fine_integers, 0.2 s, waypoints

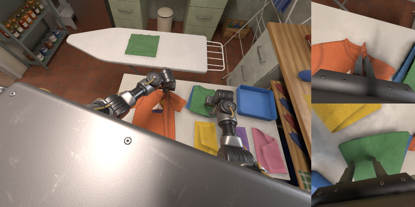R 575 -173 828, 21 2 -98, -8 100 1, 50. L 575 131 853, 25 5 -97, 22 -98 1, 7. Base. Camera 107 23 1620, 41 16 -90, 36 -93 0
57492,-17315,82756,-1098,29278,200,5017,57485,13110,85260,-30741,-3378,-4035,661,0,0,0

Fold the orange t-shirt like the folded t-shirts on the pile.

57514,-17407,82547,-1099,29282,104,4996,57412,13792,85930,-30720,-3389,-4022,750,-4,0,-2
